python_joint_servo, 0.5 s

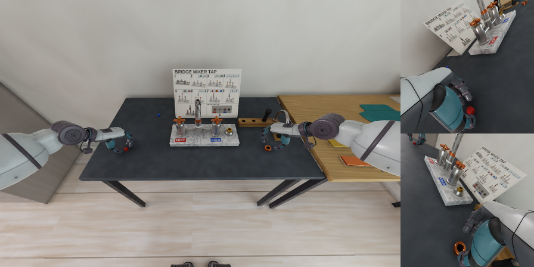R joints 77 79 -74 111 81 -35 -9, 624 -375 836, 3 2 -100, 77 63 3, 46, tips 21 25 153, 34 91 155, 9 91 154. L joints 44 76 -38 109 79 -39 -13, 616 413 809, 2 -1 -100, -81 59 -2, 32, tips 21 -31 154, 34 -84 154, 9 -84 155. Torso joints 459. Base. Head 0 50. Camera 204 0 1412, 64 0 -77, 0 -100 0
right.servo_j([1.347, 1.373, -1.285, 1.946, 1.410, -0.604, -0.155])
right.gripper.move(0.046)
right.move_thumb(0.021, 0.025, 0.153)
right.move_index(0.034, 0.091, 0.155)
right.move_middle(0.009, 0.091, 0.154)
left.servo_j([0.763, 1.327, -0.663, 1.901, 1.373, -0.683, -0.221])
left.gripper.move(0.032)
left.move_thumb(0.021, -0.031, 0.154)
left.move_index(0.034, -0.084, 0.154)
left.move_middle(0.009, -0.084, 0.155)
torso.move(0.459)
base.move(0.000, 0.000, 0.000)
head.move(0.002, 0.871)

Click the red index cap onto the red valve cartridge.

right.servo_j([1.348, 1.372, -1.285, 1.945, 1.409, -0.605, -0.154])
right.move_index(0.034, 0.090, 0.155)
left.servo_j([0.757, 1.315, -0.668, 1.889, 1.363, -0.675, -0.226])
left.gripper.move(0.025)
left.move_thumb(0.022, -0.037, 0.154)
left.move_index(0.034, -0.081, 0.155)
left.move_middle(0.009, -0.079, 0.155)
